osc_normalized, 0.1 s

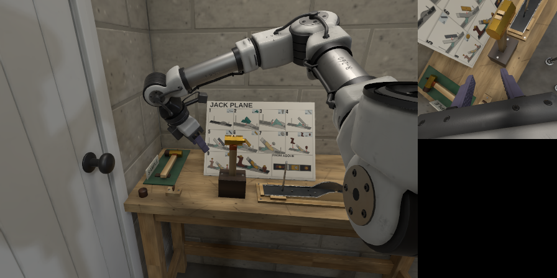R 741 -58 1013, 7 -56 -83, -100 1 -10, 50. Base. Camera 208 273 1294, 76 -52 -39, -57 -82 -1

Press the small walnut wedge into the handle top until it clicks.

[0.022, 0.048, -0.042, -0.028, -0.005, 0.104, 0.09, 0.000, 0.000, 0.000]
